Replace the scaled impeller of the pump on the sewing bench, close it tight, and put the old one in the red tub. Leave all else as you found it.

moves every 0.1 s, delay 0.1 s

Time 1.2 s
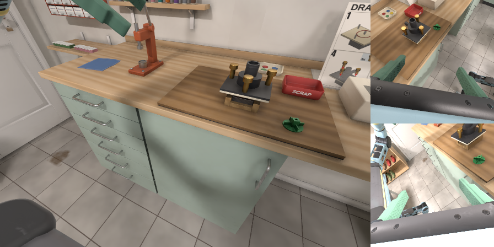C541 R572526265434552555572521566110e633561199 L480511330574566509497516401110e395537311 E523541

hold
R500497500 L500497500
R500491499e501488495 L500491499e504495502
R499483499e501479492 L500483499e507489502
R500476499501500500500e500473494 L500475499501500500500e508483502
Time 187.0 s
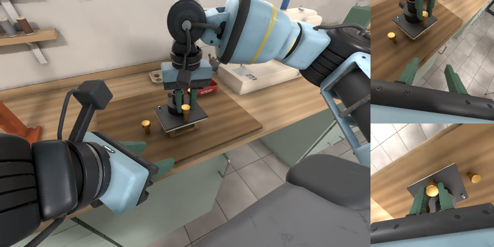C545 R500576337500600500400500502025e576534330 L487564293540568562584500445056e398565250 E471545

R500500500500556500500
R499500500500556500500e501493499
R499500500499556500500
R499500500499556500500
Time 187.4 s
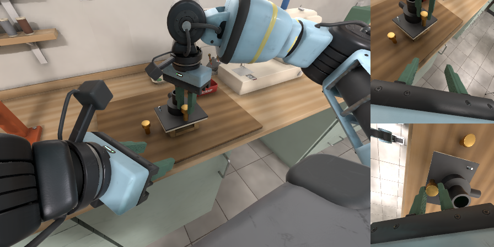C545 R500576338500600500427500568025e576533330 L487564293540568562584500445056e398565250 E471545

R499500500500556500500
R499500500500556500500
R499500500499556500500e501495500
R499500501499556500500
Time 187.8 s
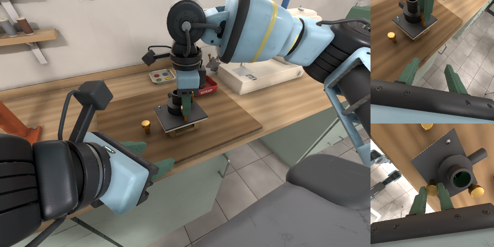C545 R500576337500600500502500600025e576532330 L487564293540568562584500445056e398565250 E471545

R499500501500556500500
R499500501500556500500e501494499 Le500500501
R499500501500556500500
R499500501500556500500
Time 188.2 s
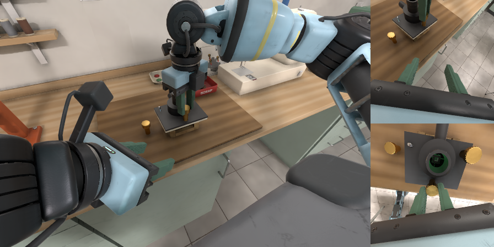C544 R500576337500600500575500566025e576530329 L487564293540568562584500445056e398565250 E471545

R499500501500556500500
R499500501500556500500e500495499
R499500501500556500500
R499500501500556500500
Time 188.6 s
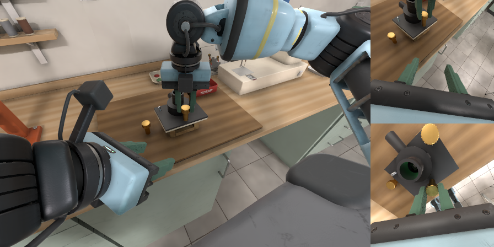C544 R500576338500600500599500489025e576528329 L487564293540568562584500445056e398565251 E471545

R499500501500556500500e502493498
R500500501500556500500
R500500501500552500500
R500500501500533500500
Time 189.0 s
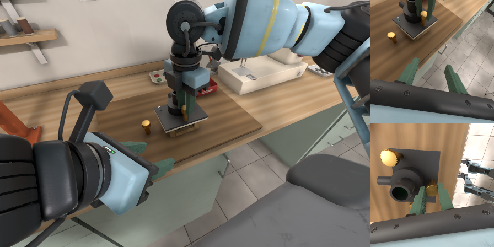C544 R500576338500600500552500414025e577525328 L487564293540568562584500445056e398565250 E471545

R500500501500512500500
hold
hold
R500500501500477500514
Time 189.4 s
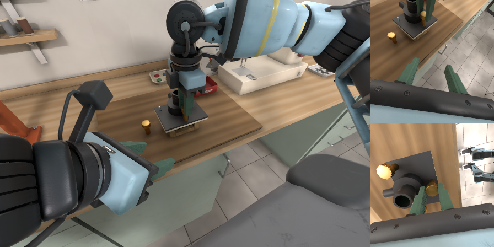C544 R500576338500600500542500409025e576525328 L487564293540568562584500445056e398565250 E471545

R500500501500454500508e500504501
R500500500500444500500
R500500499500444500500
R500500500500444500500e500504501
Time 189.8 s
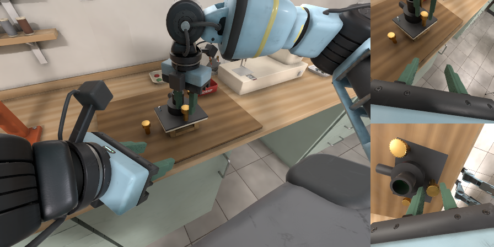C545 R500576338500600500588500453033e576526328 L487564293540568562584500445056e398565250 E471545

R500501500500444500500
R500501500500444500500
R500500500500444500500e500505501
R500500500500444501500
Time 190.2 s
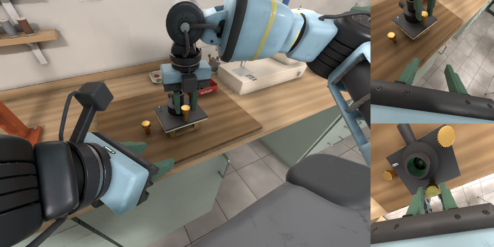C545 R500576338500600499594500534033e576529329 L487565293540568562584500445056e398565250 E471545

R500500500500444501500
R500500500501444500500e501502500
R500500500501444500500
R500500500500444500500
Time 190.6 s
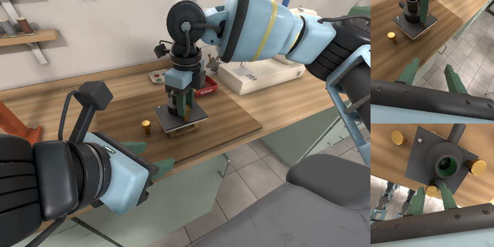C545 R499576338500600500538500592033e576531329 L487564293540568562584500445056e398565250 E471545

R500500500500444500500
R500500500500444500500e500501501
R500500500500444500500
R500500500500445500500
